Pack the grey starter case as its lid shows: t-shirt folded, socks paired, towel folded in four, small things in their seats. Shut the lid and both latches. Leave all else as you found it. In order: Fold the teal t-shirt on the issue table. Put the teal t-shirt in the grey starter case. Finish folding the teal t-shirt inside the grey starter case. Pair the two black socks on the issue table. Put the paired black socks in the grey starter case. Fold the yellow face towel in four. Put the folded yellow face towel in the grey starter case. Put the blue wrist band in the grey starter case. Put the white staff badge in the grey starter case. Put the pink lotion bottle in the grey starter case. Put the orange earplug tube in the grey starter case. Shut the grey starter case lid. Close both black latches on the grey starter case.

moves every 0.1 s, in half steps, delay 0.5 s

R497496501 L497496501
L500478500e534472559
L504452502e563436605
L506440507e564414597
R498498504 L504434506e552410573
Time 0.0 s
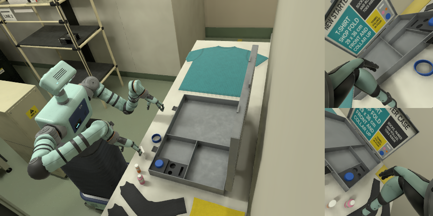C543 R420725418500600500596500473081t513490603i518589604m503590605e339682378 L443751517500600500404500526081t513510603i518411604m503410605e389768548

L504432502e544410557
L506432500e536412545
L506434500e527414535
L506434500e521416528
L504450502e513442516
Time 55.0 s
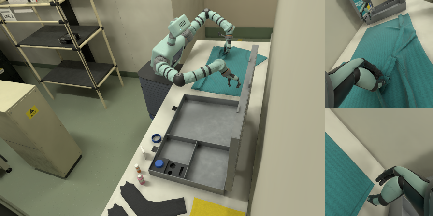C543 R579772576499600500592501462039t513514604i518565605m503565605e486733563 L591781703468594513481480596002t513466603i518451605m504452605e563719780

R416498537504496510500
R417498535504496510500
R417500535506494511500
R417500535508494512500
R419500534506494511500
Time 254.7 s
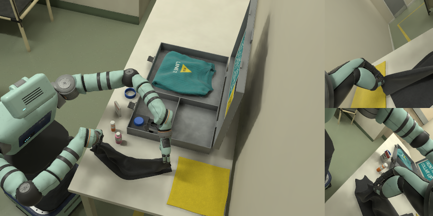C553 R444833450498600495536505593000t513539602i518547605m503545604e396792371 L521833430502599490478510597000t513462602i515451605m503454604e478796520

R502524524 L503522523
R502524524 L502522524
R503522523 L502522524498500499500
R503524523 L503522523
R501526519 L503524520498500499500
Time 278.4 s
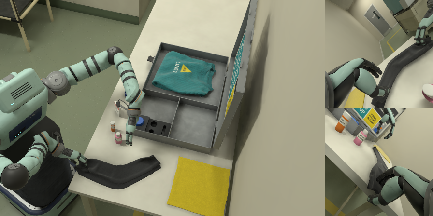C553 R424854436526596493593473475043t513513605i518568606m503569606e383781381 L481829453499598479505521598035t512485604i518437606m503437605e457791553

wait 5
R497498501502500505500
R498500499501500510500t500502500i500498500m500498500
R496498500t500505500i500497500
R493498501501500498500t500502500i500498500
R492500502501500494500t500503500i500498500
R492500502498500495500t500510499i500493499m500496499
R492498502498500495500t500503500i500495500m500495500
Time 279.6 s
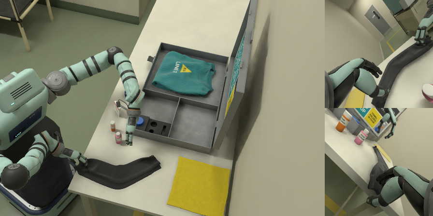C553 R424855436525597493593475475046t513510605i518569606m503569606e383780381 L481829453499598479505521598035t512485604i518437606m503437605e457791553

R492498502498500495500t500505499i500495499m500497499
R493498501t500499500i500498500m500499500
R493498501499500497500t500502500i500497500m500499500
Rt501509498i500493499m500497500
Rt500499500i500499500m500500501
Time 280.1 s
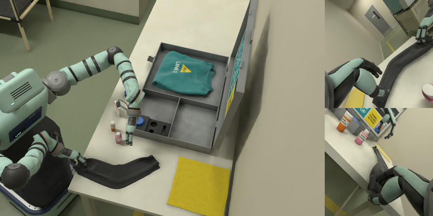C553 R423855436526596493593473475034t513518604i518564605m503566605e384781381 L481829453499598479505521598035t512485604i518437606m503437605e457791553

Rt500496501m500498501
Rt499494501i500502500
Rm500498500
Ri500501500
hold
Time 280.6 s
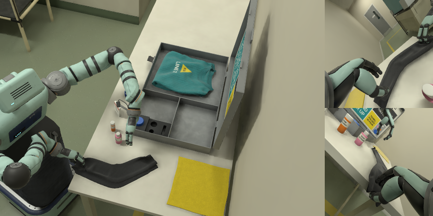C553 R422855436529596492592470475025t513523603i518559605m503562605e384781382 L481829453499598479505521598035t512485604i518437606m503437605e457791553

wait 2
R498500499498500495500
R498500499497500489500t500502500i500498500m500497499
R500500500498500487500t500504500m500498500
R501500498496500486500t500502500m500498500e509522505
R501498498496500486500t500502500i500499500e507528499
R502498501499500490500t501507498i500495499m500497499e504528493
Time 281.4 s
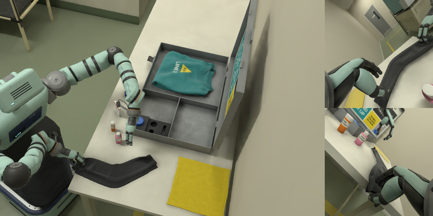C553 R422855436529595492592470475031t513518604i518561605m503561605e384781382 L481829453499598479505521598035t512485604i518437606m503437605e457791553

R503496499501500498500t500503500i500496500m500497500
R501494498502502508500t500503500i500498500m500499500
R501494498505502516500t500509498i500495499m500497499
R503492499504500521500t501517495i499490497m500494498
R503492499505498519500i499490497
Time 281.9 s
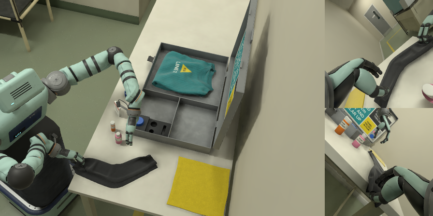C553 R423855436540591489588459477026t513521604i518559605m503559605e387785383 L481829453499598479505521598035t512485604i518437606m503437605e457791553

R504492497505500516500t501511496i500493498m500495499
R501492498503500511500i500494499m500496500
R500492500502500505500t501507498
R500494500i500493498m500497500
R500496500502500501500t501509497i500492497m500496499
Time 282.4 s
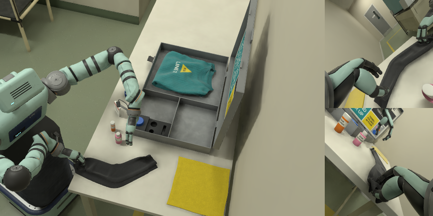C553 R424854436529595492592470475005t513534601i517550603m503553603e384784381 L481829453499598479505521598035t512485604i518437606m503437605e457791553

R498496499501500503500t501510496i500491497m500496499
R499496497501500503500m500496499
hold
Rt501510496i499491497m500496499
R497496501t501511496
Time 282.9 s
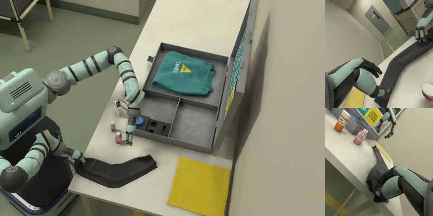C553 R425853436522597494594477474001t514536602i518549604m503549604e382782379 L481829453499598479505521598035t512485604i518437606m503437605e457791553

Ri499490497
Ri499490496m501496498
Rt501512495m501495498
Ri499489496
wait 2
Rt501513495
Rm500495498
hold
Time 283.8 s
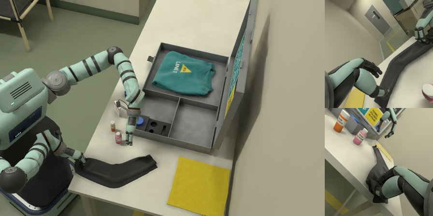C553 R425853435520598495594479474000t513536602i517548605m504547604e382781378 L481829453499598479505521598035t512485604i518437606m503437605e457791553

R500490500502500505500
R501480498502500508500t501514494i500488495
R504472497504500514500
R506468497504500521500
R511468497505500524500
R516472495507500524500
R520478493507500524500m500495498
R520482493507500524500
R520484493508500523500
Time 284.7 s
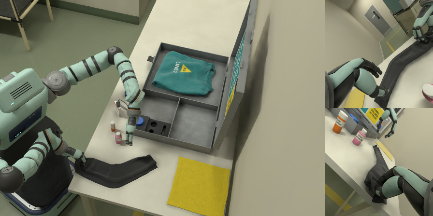C553 R426849435514599496596486474000t513536603i518548605m504547605e380779377 L481829453499598479505521598035t512485604i518437606m503437605e457791553

R523490492508500523500
R523496492507500524500
R523498492507500524500
R524500490505500524500
R524504490505500524500
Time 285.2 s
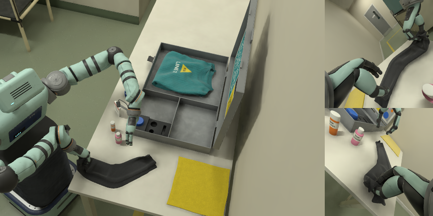C553 R430843434490599502596510474000t513536603i518547605m503547605e377775376 L481829453499598479505521598035t512485604i518437606m503437605e457791553

R523506492508500523500
R521508491508500523500
R521514491505500524500
R518518492505500524500
R515518494504500518500
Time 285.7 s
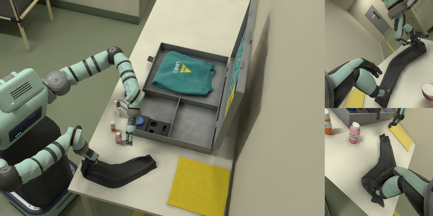C553 R436843432467594509591535475000t513536603i518547605m503546605e381779378 L481829453499598479505521598035t512485604i518437606m503437605e457791553

R509514496503500511500
R501506498502500505500
hold
R497496498500500500500
R498496499
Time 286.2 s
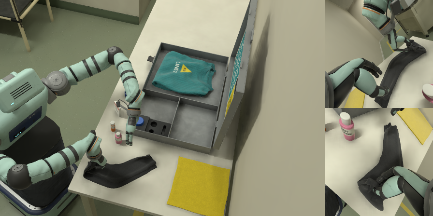C553 R442846430445582515580557479000t513536603i518547605m503546604e387786384 L481829453499598479505521598035t512485604i518437606m503437605e457791553

hold
hold
hold
hold
hold
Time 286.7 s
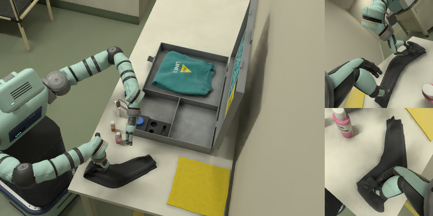C553 R444848429440579516576562480000t513536603i518547605m503546604e389788386 L481829453499598479505521598035t512485604i518437606m503437605e457791553

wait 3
R496500500498500495500
R496504500496500486500
R497504498495500481500t501509497i499492497m500497499
R497504501495500476500t500501500i499498499m500501500
R497502501494500474500t500494501i499502500m500503500
R496498500494500474500t500493501i499503500m500504500
R496496500493500476500t500492501i500503500
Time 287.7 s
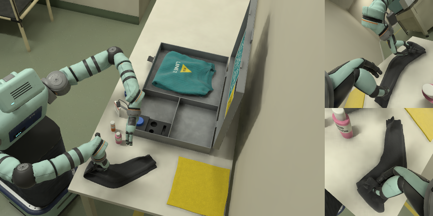C553 R444849429442580516577560479000t513536603i518547605m503546604e389788386 L481829453499598479505521598035t512485604i518437606m503437605e457791553

R496496500493500476500i500503501m500503501
R496498500493500476500
R496498500494500474500t500498500i500503500m500503500
R497496501494500474500
R497496501494500478500t500498500
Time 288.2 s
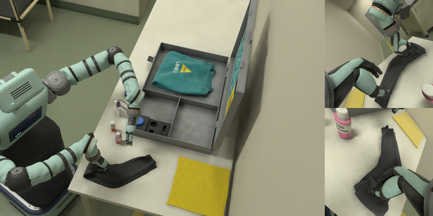C553 R444850429461591511588541476005t513531604i518549605m503549605e385786381 L481829453499598479505521598035t512485604i518437606m503437605e457791553

R498496499495500484500t500497500i500502500m500503500
R498498499498500487500t500497500i500503500
R498498499499500490500t500497500i500504500m500503500
R501496498496500491500m500503500
R501496498497500489500t500497500i500503500m500504500
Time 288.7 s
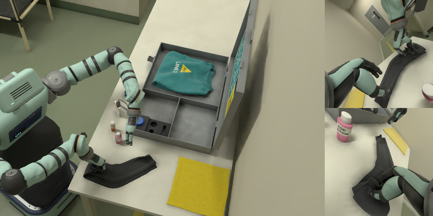C553 R445851429484599505595517474014t513526604i518553605m503553605e382784377 L481829453499598479505521598035t512485604i518437606m503437605e457791553

R500496500499500490500
R500496500499500490500t500496500i500504500m500503500
R498496499497500489500i500502500
R498494499495500484500t500497500i500502500m500502500
R496492500494500478500
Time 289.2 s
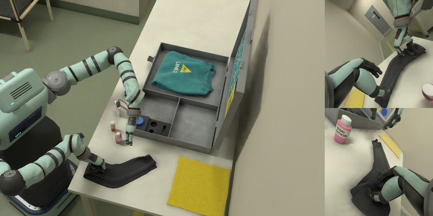C553 R446850429496600501596504474022t513522604i518557605m503557605e381784377 L481829453499598479505521598035t512485604i518437606m503437605e457791553

R493494501494500478500
R493494501494500478500e502504501
R493496501495500481500
R495496502496500486500
R497496501498500492500
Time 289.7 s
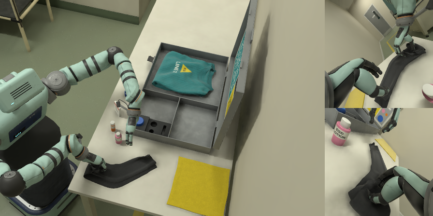C553 R447850429508600498596492474031t512518604i518561605m503561605e381784376 L481829453499598479505521598035t512485604i518437606m503437605e457791553

hold
hold
hold
hold
hold
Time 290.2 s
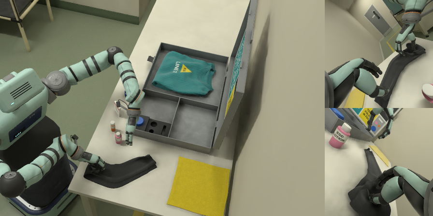C553 R446849429526596493593473475032t512517604i518561605m503562605e381785376 L481829453499598479505521598035t512485604i518437606m503437605e457791553

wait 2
R496492500t501500500
R496488500t501499500i500501500m501501500
R496486500500500496500t500499500
R490484501499500493500t500498500i500502500m500502500
R485486503498502495500
R482492504497500494500t500498500i500502500m500502500
R482498504497500489500t500498500i500502500
R485504503496500486500t500498500m500502500
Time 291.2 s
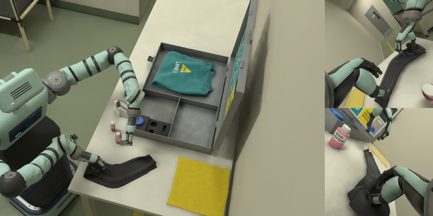C553 R446848429527596493593472475032t513517604i518562605m503562605e381785375 L481829453499598479505521598035t512485604i518437606m503437605e457791553

R489506503497500489500m500501500
R492504502499500493500
R495502502500500496500
hold
hold
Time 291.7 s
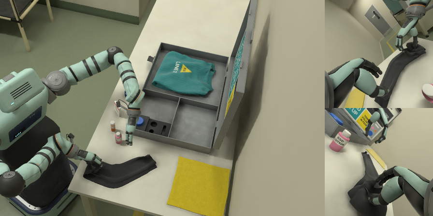C553 R443846429533594491591466476037t513515604i518564605m503564605e380784375 L481829453499598479505521598035t512485604i518437606m503437605e457791553

hold
hold
hold
hold
hold
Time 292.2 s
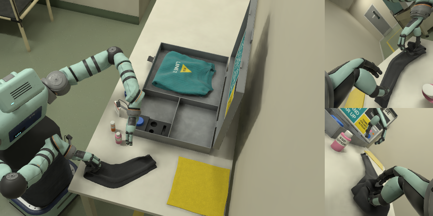C553 R442847430540591490588459476039t513513604i518565605m503566605e381787375 L481829453499598479505521598035t512485604i518437606m503437605e457791553

hold
R498496499499500502500t500498500i500502500m500501500
R501496498500500504500t500497500i500503500m500503500
R503496499502500508500t500497500i500503500m500503500
R505494498503500511500e497488501
R512494495504500514500t500498500
R517494494506500515500t500502500i500499500
R517494494505500512500t500501500m500498500
R515496494503500511500t500503500i500497500m500497500
R514496496502500508500t500503500i500498500m500499500
R511496497502500505500t501509500i500495500m500498500
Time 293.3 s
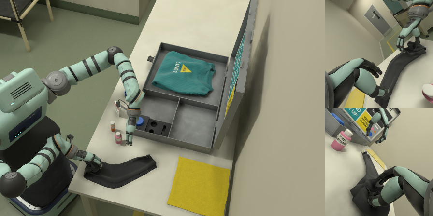C553 R443847430534594491590465476045t513511604i518568605m503568605e381785376 L481829453499598479505521598035t512485604i518437606m503437605e457792553

R509496496502500505500t500503500i500497500m500496500
R509498496503500506500t500504500i500496500m500497500
R506500497502500505500t499501500i500498500
R505504498t500502500m500499500
R503506499499500497500t500509498i500494499m500496499
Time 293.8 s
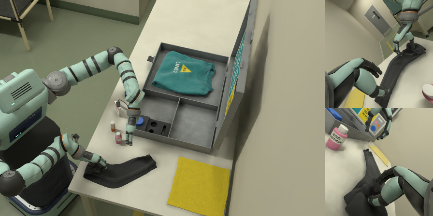C553 R448847428523597494594476475041t513513604i518566605m503566605e381783376 L481829453499598479505521598035t512485604i518437606m503437605e457792553

R501506498498500492500t500501500i500499500m500499500
R498502499t500506499i500495500m500498500
Rt500496501i500502501
Ri500502500
hold
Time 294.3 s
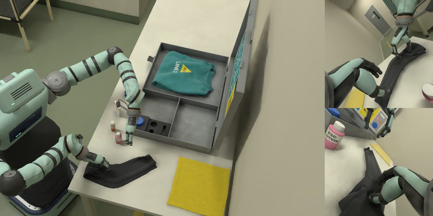C553 R451848427518598495595481474032t513518604i518561605m504563605e381784376 L481829453499598479505521598035t512485604i518437606m503437605e457792553

hold
hold
hold
hold
hold
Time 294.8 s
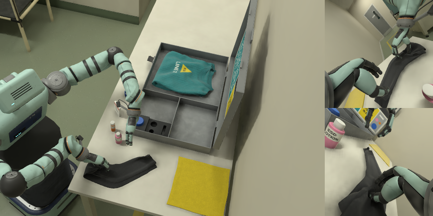C553 R451849427521598494594478475027t513520604i518559605m504560605e382786376 L481829453499598479505521598035t512485604i518437606m503437605e457792553

R491492500502500505500i500499500
R486490501504500514500t500501500m500499500
R481486501505500519500
R477486501505500524500t500499500i500501500m500501500
R477490501506500526500
R480494503508500527500t500497500i500503500m500503500
R482494504507500524500t500497500i500503500m500503500
R484494505506500522500
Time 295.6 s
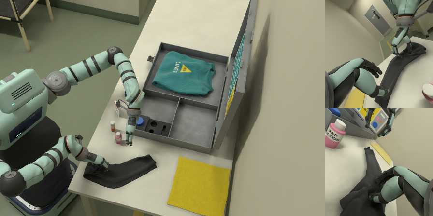C553 R450849427518598495595481474029t513519605i518560605m504560605e381784376 L481829453499598479505521598035t512485604i518437606m503437605e457792553

R486496504505500519500t500496500i500504500m500504500
R487496502503500515500t500497500i500502500m500502500
R487496502503500511500t500495500i500505500m500505500
R487498502503500506500t500498500i500502500m500502500
R487500502t500494500i500505500m500505500
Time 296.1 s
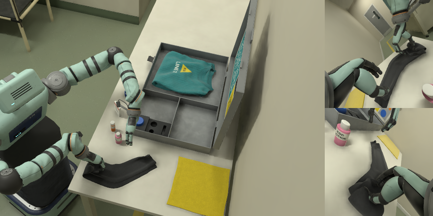C553 R444847428493600502596507474033t513517605i518562605m504562605e380780376 L481829453499598479505521598035t512485604i518437606m503437605e457792553

R487500502498500499500t500498500i500502500m500502500e501498503
R489502503497500496500t500494500i500506500m500506500e499494502
R489504503499500493500t500498500i500502500m500502500
R488508500499500490500t500494500i500506500m500506500
R488510500496502486500t500497500i500502500m500502500
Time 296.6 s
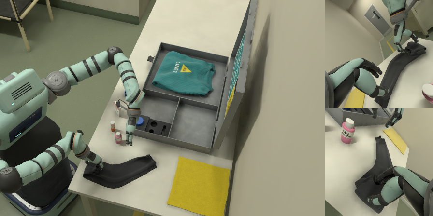C553 R440847429480598506595521475043t512512605i518567605m503567605e380780377 L481829453499598479505521598035t512485604i518437606m503437605e457792553

R490512501495502481500t500496500i500504500m500504500
R492510502493500476500i500501500m500502500
R493510501494500474500m500501500
R495508502493500476500
R496504500493500480500
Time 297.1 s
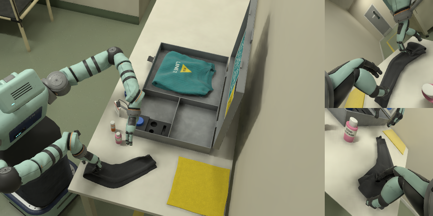C553 R438848430485599504595516475054t512506605i518573605m503573605e379778376 L481829453499598479505521598035t512485604i518437606m503437605e457792553

R496502500496500486500
R497500501499500493500
R497498501
Rt501501500
hold
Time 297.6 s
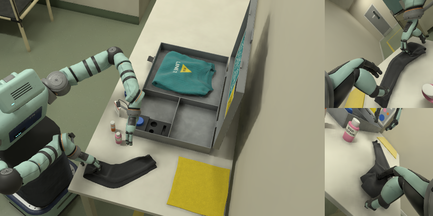C553 R437852430507600498596493474060t512503605i518576605m503576605e380780376 L481829453499598479505521598035t512485604i518437606m503437605e457792553

Rt501501500i500499500m500499500
R498498499499500497500t501503500i500497500m500498500
R500498500t501508500i500494500m500497500
R500498500t501513500i500491500m500495500
R501498498t500510500
R503496499499500497500t500511499i500491500m500493500
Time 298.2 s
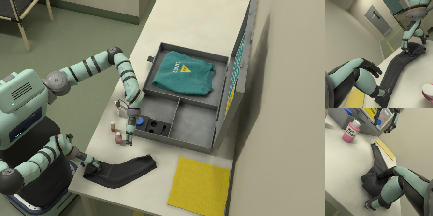C553 R437852430513599497596487474060t512503605i518576605m503576605e380781376 L481829453499598479505521598035t512485604i518437606m503437605e457792553

R503496499t499497500i500501500m500498500
R501496498499500497500m500499500
R501498498499500497500t500496500i500502500m500499500
R501498498499500497500m500498500
R501496498500500496500t500503500i500497500m500498500
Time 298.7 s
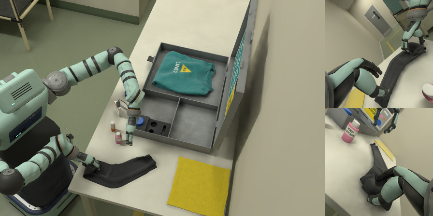C553 R438853430514599496595486474042t513514605i518567605m503570605e380781376 L481829453499598479505521598035t512485604i518437606m503437605e457792553

R501496498t500503500i500498500
R501498498499500497500t500509499i500495500m500498500
R503498499t501513498i499492499m500496499
R503496499t501514497i499491498m500495499
Rt501511498i500492498m500494499
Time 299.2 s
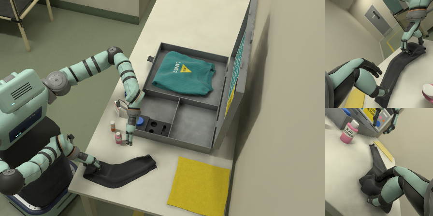C553 R439852430516599495595483474042t513512604i518567605m503567605e380782376 L481829453499598479505521598035t512485604i518437606m503437605e457792553

R501496498501500503500i500494499m500495500
R501496498t500505499i500496500m500496500
R501496498501500503500i500496500m500496500
R500496500t500500501i500498500m500498500
Rt499498501i500500501
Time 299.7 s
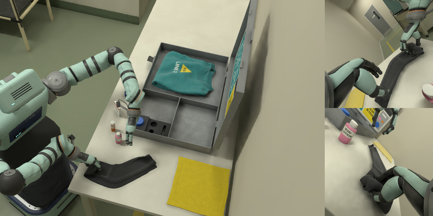C553 R441852430518598495595481474021t513526602i517558604m504562604e381782376 L481829453499598479505521598035t512485604i518437606m503437605e457792553

Rt499497501
hold
Rt500497501i500501500m500500501
hold
Rt500498501
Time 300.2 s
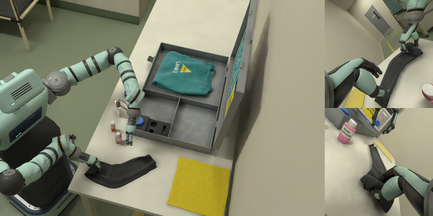C553 R441852429516599496595484474013t513529603i517554605m504556604e381782376 L481829453499598479505521598035t512485604i518437606m503437605e457792553

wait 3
Rt500499500
R498496499501500503500t500498500i500501500
Rt500499500i500499500m500498500
R500496500501500503500t500504499
R501496498t501510498i500496499m500497499
R501496498501500503500t501514496i500493498m500497498
Rm500497499
R498496499501500503500i500495499
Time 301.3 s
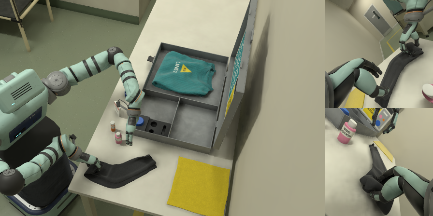C553 R441852429515599496595485474019t513524604i517555605m504556605e381782376 L481829453499598479505521598035t512485604i518437606m503437605e457792553

R498496499m500498500
R500496500501500503500
R500496500t500507498i500495498m500497499
R498496499501500503500i500494498
R498496499
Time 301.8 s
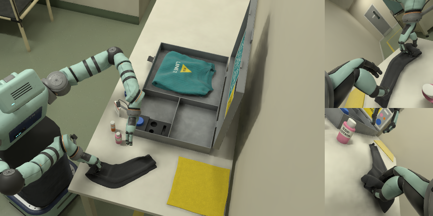C553 R442852429512599497596487474007t513533602i518551604m504553604e380782376 L481829453499598479505521598035t512485604i518437606m503437605e457792553

R500496500502500501500
hold
hold
hold
hold
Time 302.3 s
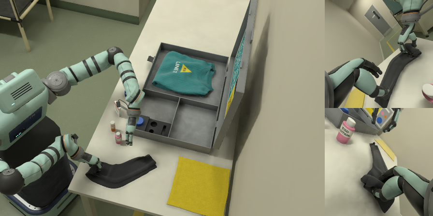C553 R442851429509600497596490474006t513532603i518551604m503552604e380781376 L481829453499598479505521598035t512485604i518437606m503437605e457792553

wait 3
R498492499502500505500
R501488498502500513500
R504484497504500518500
R505482498504500521500m500497499
R506482497506500522500
R506484497506500522500
R509486496506500522500
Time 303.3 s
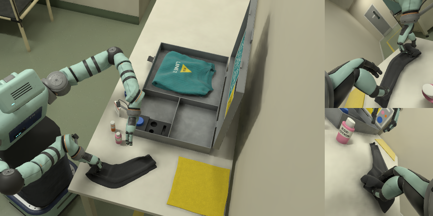C553 R443851429507600498596493474006t513532603i518551604m503552604e380781376 L481829453499598479505521598035t512485604i518437606m503437605e457792553

R511486497506500522500
R511488497506500522500
R512490495506500522500t501508498
R515492494506500522500
R515494494506500522500
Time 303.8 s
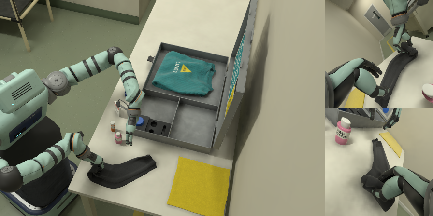C553 R444847428488599503596513474006t513532603i518551604m503551604e381779378 L481829453499598479505521598035t512485604i518437606m503437605e457792553

R514496496506500522500t501509497i499494499
R514498496506500522500
R512500495506500522500m500497499
R512504495506500522500t501510497i500493498
R512506495505500524500
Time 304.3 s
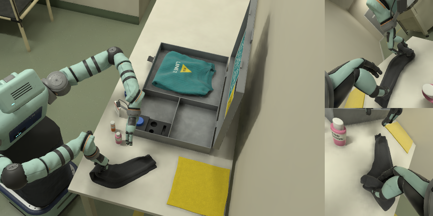C553 R448845428467594509590535475006t513532603i518550604m503551604e384781382 L481829453499598479505521598035t512485604i518437606m503437605e457792553

R511508497504500521500m500497500
R508508498503500515500
R504504497503500511500i499492498m500496499
R501500498t501511496
hold
